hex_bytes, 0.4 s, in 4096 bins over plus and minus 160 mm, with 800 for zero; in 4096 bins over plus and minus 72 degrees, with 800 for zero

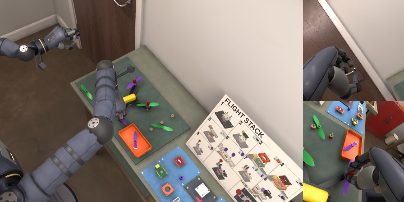R -63 1184 689, 0 100 1, 41 1 -91, 5, tips 15 36 125, 24 56 125, 7 57 126, -10 43 56, -22 42 51. L -261 1037 967, 68 58 44, -49 81 -32, 10, tips 18 -29 106, 18 -65 108, 6 -44 74, -10 -40 66, -21 -39 60. Camera 1246, 5 84 54, 100 -6 0

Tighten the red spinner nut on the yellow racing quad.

8048027ED8017FC6B7E687F876082781386581780786C81F800800800800800800800800800800800800E41800800800800800800800800800800800800800800800
